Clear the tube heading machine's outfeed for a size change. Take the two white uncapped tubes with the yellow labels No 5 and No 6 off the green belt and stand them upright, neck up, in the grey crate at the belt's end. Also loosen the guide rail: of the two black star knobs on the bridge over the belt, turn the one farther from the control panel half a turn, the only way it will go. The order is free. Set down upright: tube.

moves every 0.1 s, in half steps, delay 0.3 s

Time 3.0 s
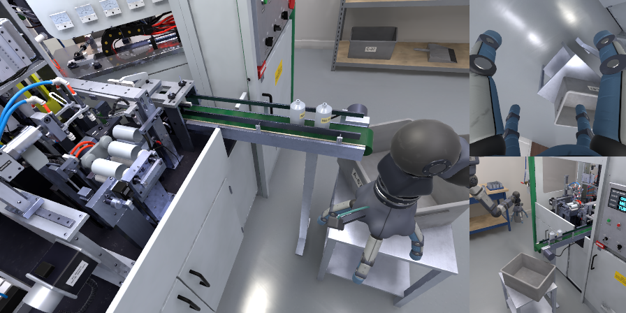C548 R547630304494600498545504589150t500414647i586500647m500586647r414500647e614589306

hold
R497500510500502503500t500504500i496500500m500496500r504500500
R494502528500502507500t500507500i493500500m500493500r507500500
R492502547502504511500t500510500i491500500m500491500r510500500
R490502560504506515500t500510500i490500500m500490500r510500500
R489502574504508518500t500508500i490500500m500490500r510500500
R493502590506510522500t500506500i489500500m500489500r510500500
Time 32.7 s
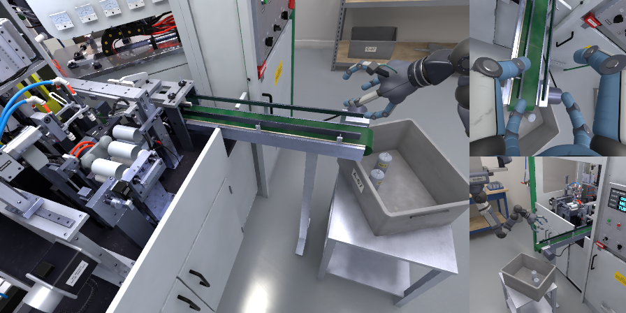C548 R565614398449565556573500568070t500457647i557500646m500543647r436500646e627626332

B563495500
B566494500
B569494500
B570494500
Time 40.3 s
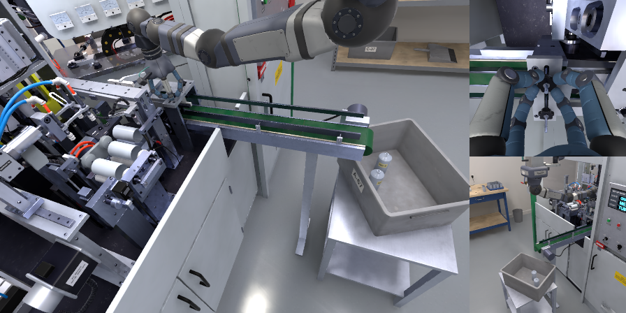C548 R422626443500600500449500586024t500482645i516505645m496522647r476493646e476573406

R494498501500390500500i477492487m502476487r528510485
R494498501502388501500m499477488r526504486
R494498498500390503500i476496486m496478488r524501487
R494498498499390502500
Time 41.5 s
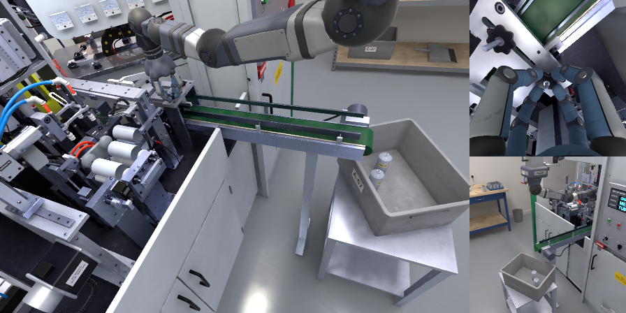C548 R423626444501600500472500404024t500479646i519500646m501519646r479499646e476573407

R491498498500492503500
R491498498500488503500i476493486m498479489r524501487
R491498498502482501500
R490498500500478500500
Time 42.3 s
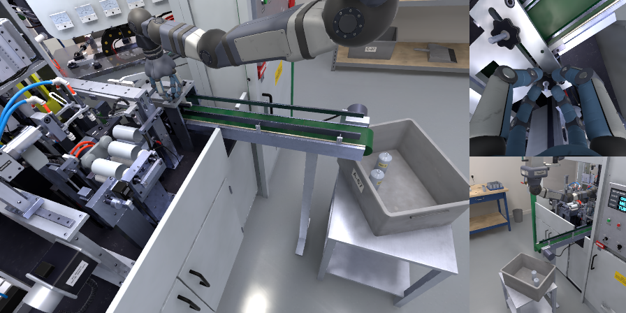C548 R423626444501600500485500401024t500479646i519501646m499519646r478497646e476573407

R496498499500500500500t500519490i476487486m503481490
hold
hold
hold
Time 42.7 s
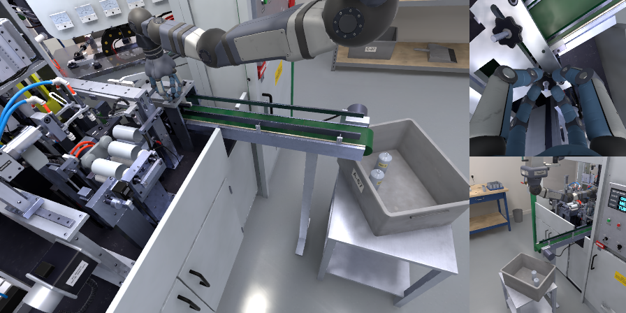C548 R423626444501600500487500401025t500479646i519501646m499519646r478496646e476573407

R497500500500500500500
Rm504481490r525505486
hold
hold
R500500500500500500500
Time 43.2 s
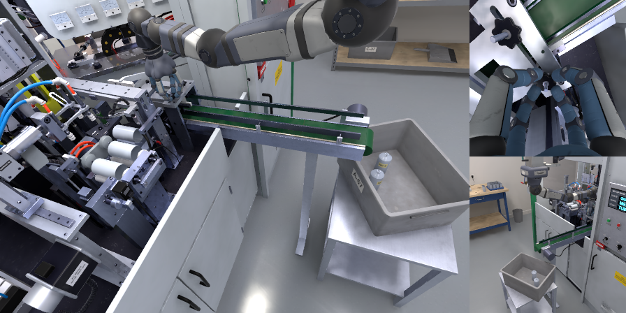C548 R423626444502600500486500401024t500479646i519501646m499519646r478496646e477573407

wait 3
Rm505482491
R497500500500496500500t500511495i486493493m503489495r515503493
R493498500500492503500t500501500i499499500m500499500r502500500
R490498500500492503500t500499500i501500500m500501500r499500500
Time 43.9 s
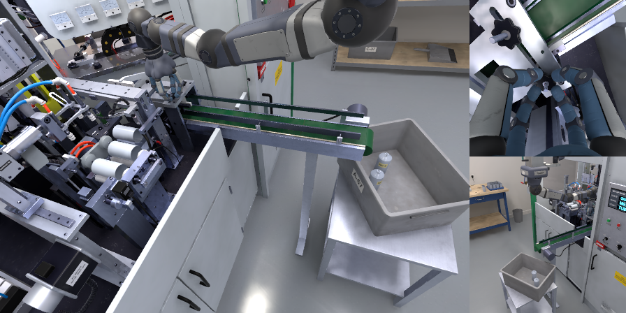C548 R423626444502600500485500401024t500479646i518501646m499519646r477497646e477574407

R491496498500492503500
R493492500t500500499i499499499m500500499r499501500
R494482501500500503500t500500499i498498499m500501499r498500500
R492468504504500505500t500497499i501498499m500504500r495500500
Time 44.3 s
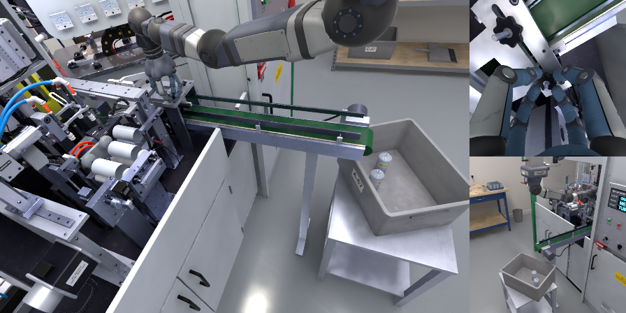C548 R422626444501600500488500401028t500477647i521502647m499521647r477496647e477573407

R490462507507496510500t500493500i508498499m500510500r492501500
R491464508511490516500t500490500i513499500m500512500r489502500
R494466508514484518500t500489500i514500500m501513500r488503500
R495470506517482520500t500488500i513500500m501513500r488502500
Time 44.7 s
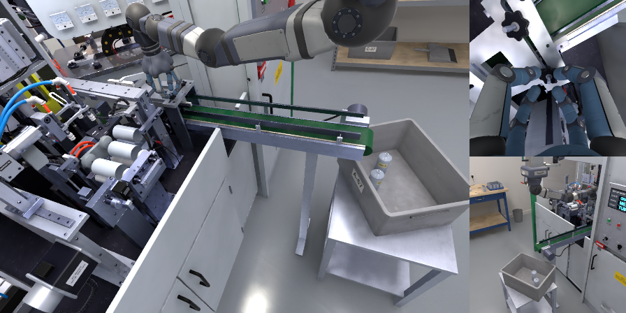C548 R421622444498600501490501401031t500475646i522501646m499522646r475497646e476573406

R500474503520482520500t500489500i513500500m501513500r488501500
R506478499520482520500t500489500i512500500m500512500r488501500
R512478497522482521500t500492500i510500500m500510500
R518478493522482521500
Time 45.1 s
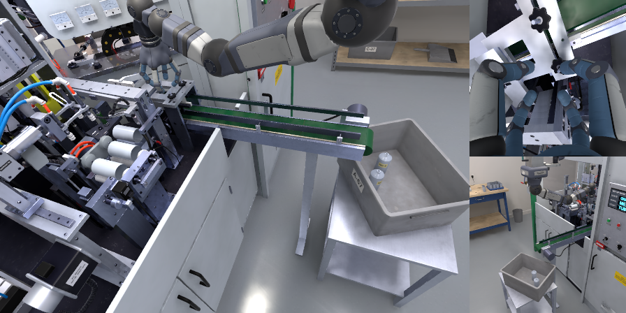C548 R419614446484598511499511401058t500462646i536500646m500536646r462499646e479581405

R522478487523482520500r498500500
R526478485522484517500
R529478484521486516500
R530480483519488514500
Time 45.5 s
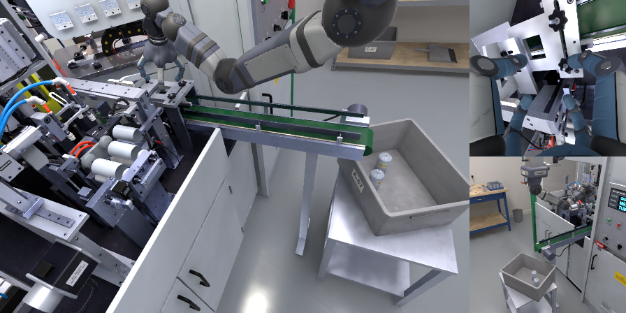C548 R421609445467592523510527404082t500451646i549500646m500549646r451500646e485593401

R529482482519490512500
R526484482517490510500
R524484485514492508500
R521488488511494506500
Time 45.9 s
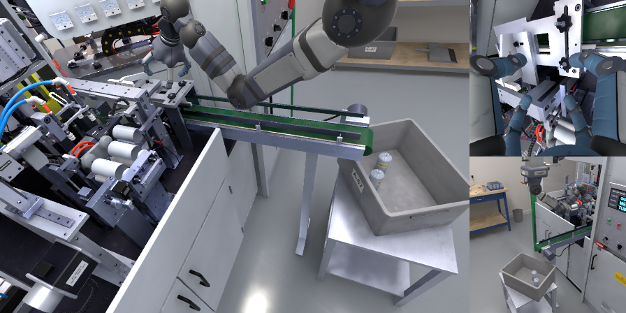C548 R427603442453582532515544411084t500450646i550500646m500550646r451500646e492603397

R517490490508496506500
R510492493506498505500
R505496496
hold
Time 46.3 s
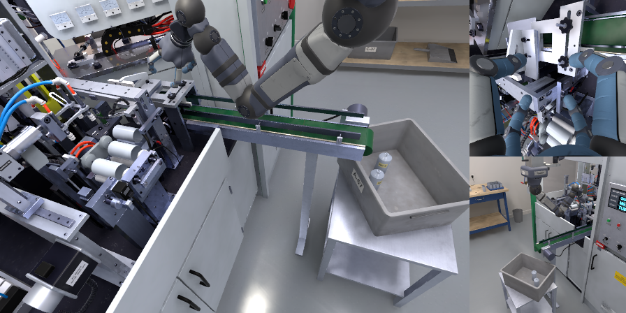C548 R432600439446575538518555418084t500450646i550500646m500550646r451500646e496609394

hold
hold
hold
hold
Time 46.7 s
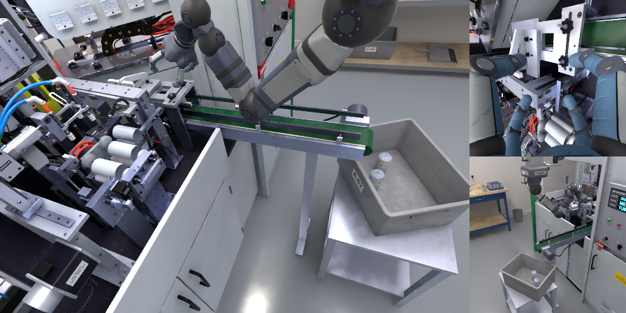C548 R433599438444572540517557420084t500450646i550500646m500550646r451500646e498610393

hold
hold
hold
hold
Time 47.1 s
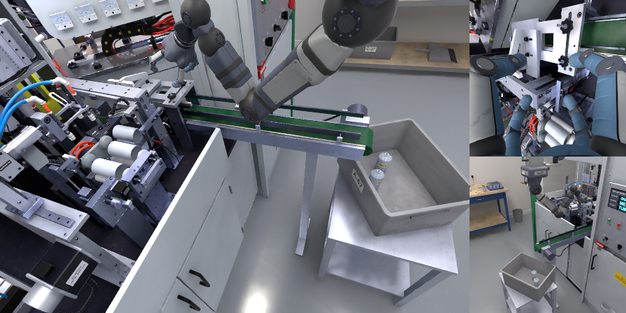C548 R433599438444573540517557420084t500450646i550500646m500550646r451500646e498610393

hold
hold
hold
hold
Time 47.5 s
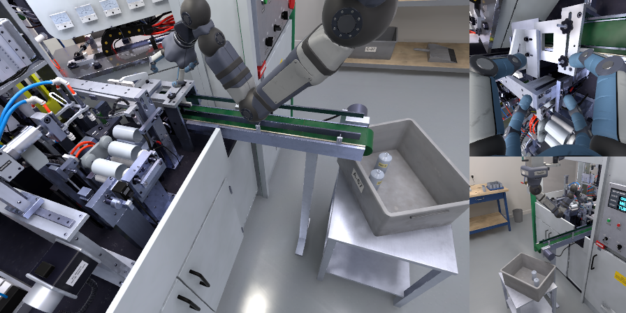C548 R433599438444573540517557420084t500450646i550500646m500550646r451500646e498610393

done
